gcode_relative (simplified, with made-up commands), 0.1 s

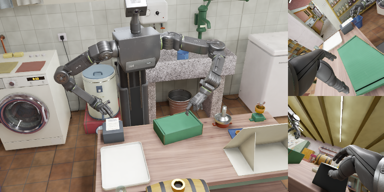R 236 -241 81, 82 38 -43, 49 -10 86, 27, tips 13 19 104, 20 59 105, 5 59 105, -8 33 56, -18 33 50. L 505 182 177, 0 1 -100, -13 99 1, 81, tips 13 9 104, 20 -87 105, 5 -89 105, -8 -34 56, -17 -33 50. Base. Camera 1541 -433 1004, -81 26 -52, 32 95 -4

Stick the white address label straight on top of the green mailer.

T1 G91 G1 X6.3 Y-0.9 Z-1.1 A0.0 B0.0 C0.0 S18.4
T2 G91 G1 X0.0 Y0.0 Z0.0 A0.0 B0.0 C0.0 S59.9
T2 M100 (thumb) 0.1 -4.8 0.5
T2 M100 (index) -0.1 5.1 -0.6
T2 M100 (middle) 0.0 4.7 0.0
